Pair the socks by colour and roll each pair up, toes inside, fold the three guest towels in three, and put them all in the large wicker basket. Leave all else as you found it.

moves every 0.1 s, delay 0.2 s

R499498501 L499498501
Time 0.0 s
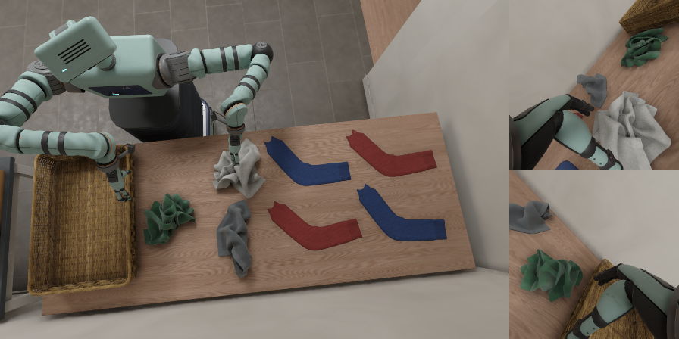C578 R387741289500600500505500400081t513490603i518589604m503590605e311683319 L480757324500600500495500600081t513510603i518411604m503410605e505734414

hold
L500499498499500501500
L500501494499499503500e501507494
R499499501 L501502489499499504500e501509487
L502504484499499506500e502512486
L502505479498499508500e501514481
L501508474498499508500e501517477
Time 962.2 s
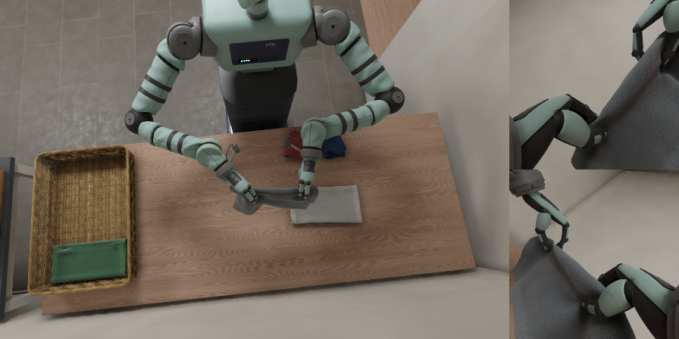C578 R491723276544574450550433445005t515532604i517549605m504549604e390720341 L531723280493574434508567574005t517469603i517451604m503451604e600713357

B500430500
B500429500
B500429500
B500428500
B500427501
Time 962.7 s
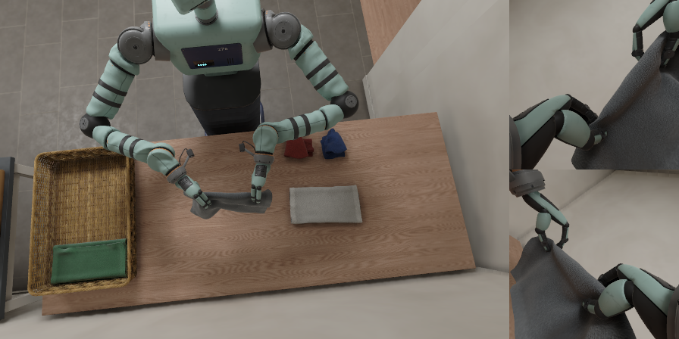C578 R453723272544574450549433445005t515532604i517549605m504549604e351720337 L492723276493574434508567574005t517469603i517451604m503451604e562713353

B500426501
B500427500
B500428500
B500429500
B500429500
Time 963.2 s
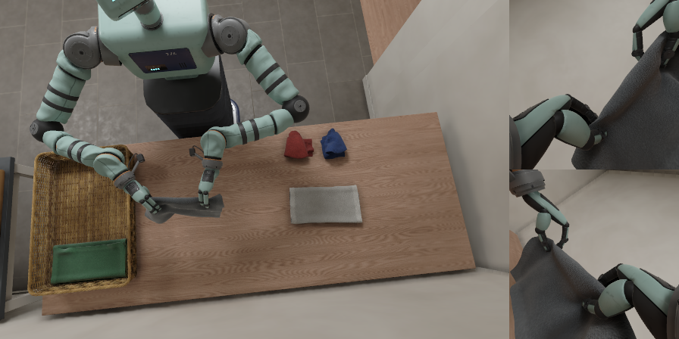C578 R412723268544574450549433445005t515532604i517549605m504549604e311720332 L452723272493574434508567574005t517469603i517451604m503451604e521713349

B500431500
B500433500
B500435500
B500437500
B500440500
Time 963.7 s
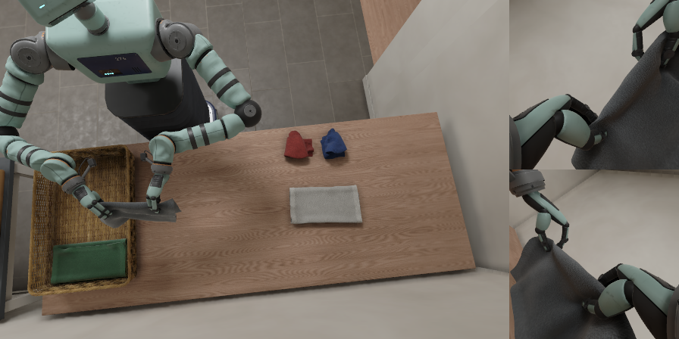C578 R374723264545574450549433445005t515532604i517549605m504549604e273720328 L413723268493574434508567574005t517469603i517451604m503451604e483713345

B500444500
L502499501 B500447500
B500450500
B500454500
B500458500
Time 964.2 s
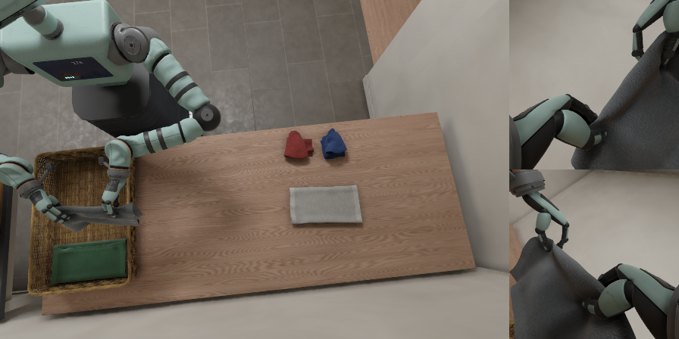C578 R342723260545574450549433445005t515532604i517549605m504549604e242720325 L381723264493574434508567574005t517469603i517451604m503451604e452713342

B500462500
B500466500
B500470500
B500475500
B500480500
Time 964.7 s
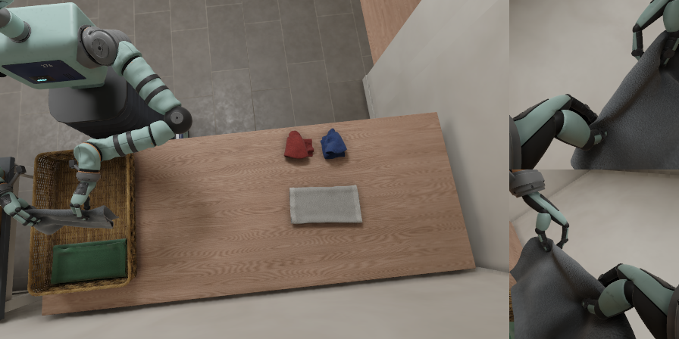C578 R320723258545574450549433445005t515532604i517549605m504549604e222720323 L360723262493574434508567574005t517469603i517451604m503451604e432713340

B500484500
B500489500
B500494500
hold
hold
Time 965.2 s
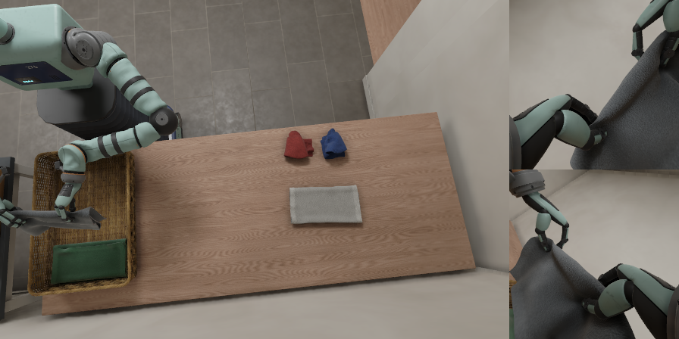C578 R311723257545574450549433445005t515532604i517549605m504549604e214720322 L351723261493574434508567574005t517469603i517451604m503451604e424713339

hold
hold
hold
hold
R499502499 L499502499
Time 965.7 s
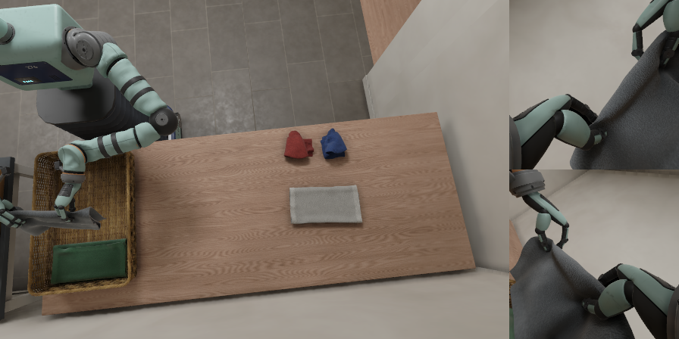C578 R311723257544574450550433445005t515532604i517549605m504549604e214720322 L351723261493574434508567574005t517469603i517451604m503451604e424713339

R500506496 L500507496
R500511494500501500500 L501511493
R500514492 L500514492
R500515491500501500500 L500515491
R499515491 L500515491
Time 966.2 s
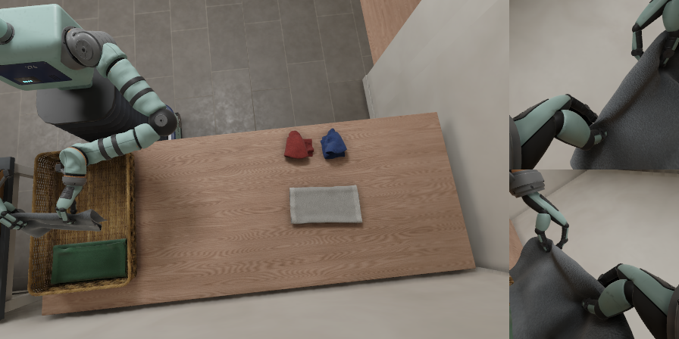C578 R311728255544574450549433444005t515532604i517549605m504549604e215723323 L351727258493574434508567574005t517469603i517451604m503451604e422716339

R499514493500501500500 L500514493
R500514494 L500514494e496504499
R500514494500502500500 L500514494
R500513494 L500513494
R500513494 L500513495
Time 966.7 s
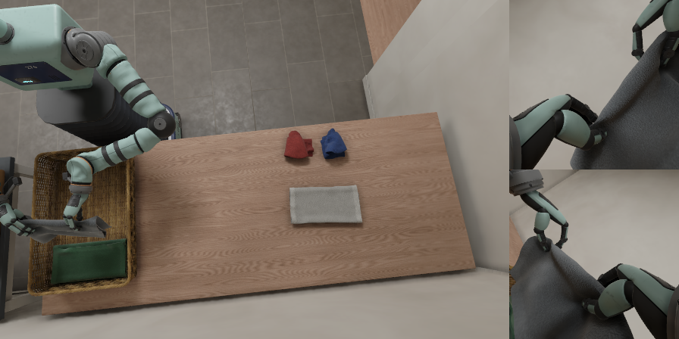C578 R311737249543574449548433443005t515532604i517549605m504549604e219728324 L351737253493574434508567574005t517469603i517451604m503451604e420720338

R500513495499501500500 L500513495
R500513496499502500500 L501513495
R500513497500502500500 L501513496
R500512497500502500500 L500512497
R500511496500502501500 L501512497e497502498
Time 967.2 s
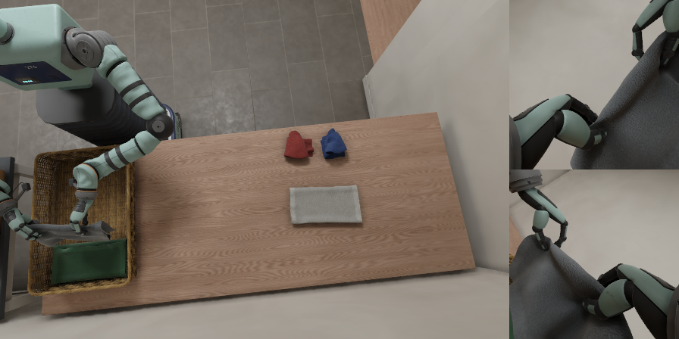C578 R311745246542574448546433442005t515532604i517549605m504549604e222733325 L351745250493574434508567574005t517469603i517451604m503451604e418724338

R500512496501502501500 L501512497501500500500e497501498
R501512497 L500511497
R501511498500502500500 L500511497
R500510499 L501510498
R500508499500501500500 L501508499
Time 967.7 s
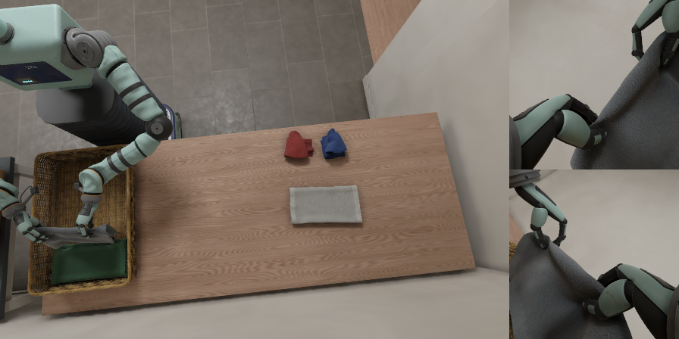C578 R312753243540575447545434440005t514532604i517549605m504549604e226738326 L351753247493575434508566575005t517469603i517451604m503451603e415726338

R500505500500501500500 L500505500501500500500
R500502501 L500502501
hold
hold
R500498501
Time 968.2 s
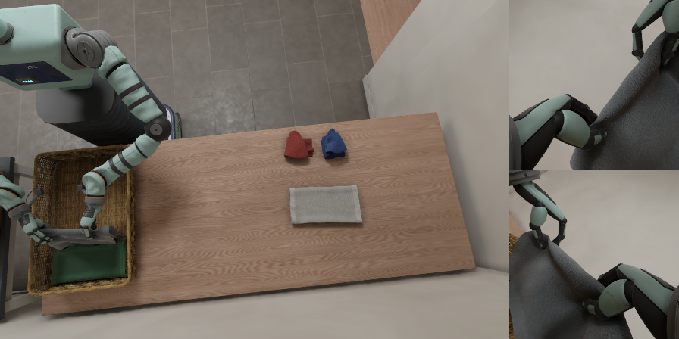C578 R312757243539575446544434439005t514532604i517549605m504549604e228740328 L351757246493576435508565575005t517469603i517451604m503451603e415728338

hold
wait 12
Re499495496
Re495486491
Re492479487
Re492475485
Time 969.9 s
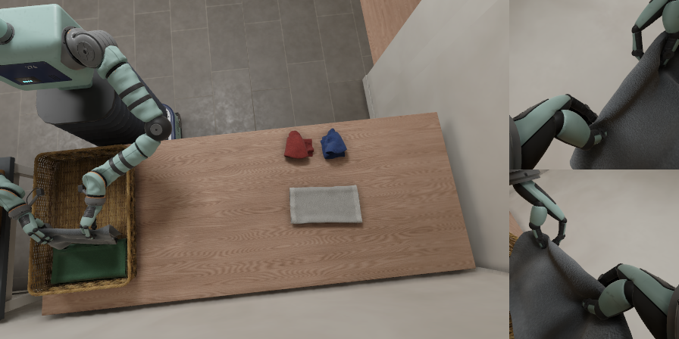C578 R312757243539575446544434439005t514532604i517549605m504549604e227738326 L351756246493576435508565575005t517469603i517451604m503451603e415728338

Re494474485
Re496473485
Re498472485
Re500477488
hold
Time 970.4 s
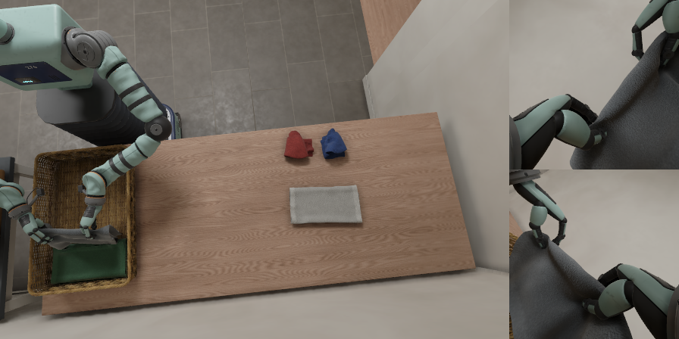C578 R312757243539575446544434439005t514532604i517549605m504549604e223724318 L351757246493576435508565575005t517469603i517451604m503451603e415728338

R500498501501500501500
hold
hold
hold
hold
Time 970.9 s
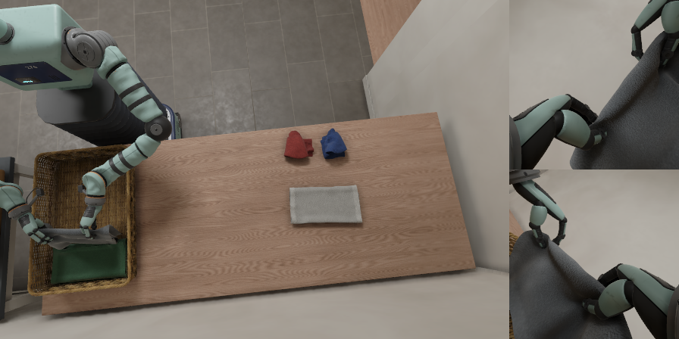C578 R312757242538576447544435439005t514532604i517549605m504549604e223720317 L351757246493576435508565575005t517469603i517451604m503451603e415728338

hold
L500499501
R500500501 L500500500
R500502501500501500500 L501502500
R500504501 L501503500499501500500
R500505501500501500500 L501504501
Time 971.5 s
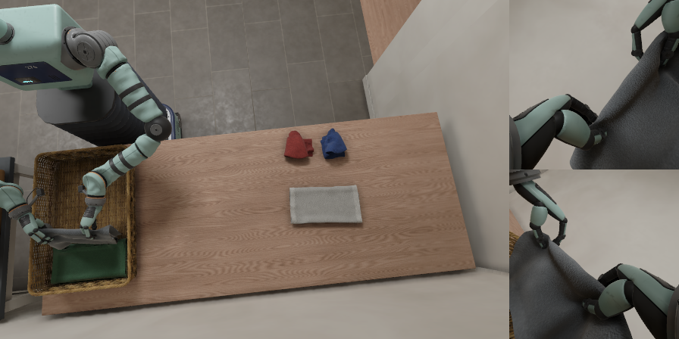C578 R312757242538576447544435438005t514532604i517549605m504549604e223721317 L351757246493576435508565575005t517469603i517451604m503451603e414728338

R500505502500502500500 L501505502500500500500
R500504504500502500500 L500504504501500500500
R500503507501502500500 L499504507
R499503510501502501500 L499504510501500500500
R499504512501502501500 L499503512502500499500e503499502
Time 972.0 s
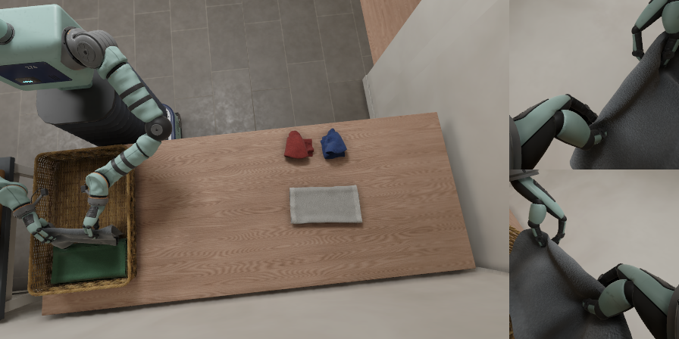C578 R312761244536576446542435436005t514532604i517549605m504549604e224724318 L351761247492576435509565575005t517469603i517451604m503451603e414730340

R499503513502503501500 L499503513502500499500e503498502
R499503513502503501500 L499504512502500500500e503501503
R499504512502503501500 L499504511502500500500
R499505511502503501500 L499504511503500500500
R499504512502503502500 L500504512503500499500
